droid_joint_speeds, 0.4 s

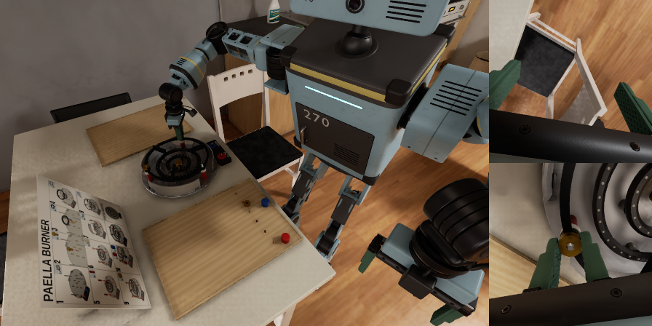R joints 102 99 -108 103 85 -64 54, 296 -591 94, 0 -1 -100, 75 66 -1, 24. L joints -13 135 31 104 124 -73 33, 466 336 354, 0 0 -100, 0 100 0, 110. Torso joints 457. Base. Camera 762 269 815, -51 -50 -70, -69 72 -1

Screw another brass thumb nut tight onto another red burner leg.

[-0.11, -0.01, 0.10, -0.01, 0.02, 0.02, 2.22, 1.00, 0.00, 0.00, 0.00, 0.00, 0.00, 0.00, 0.00, 0.00, -0.001, 0.000, 0.000, 0.000]
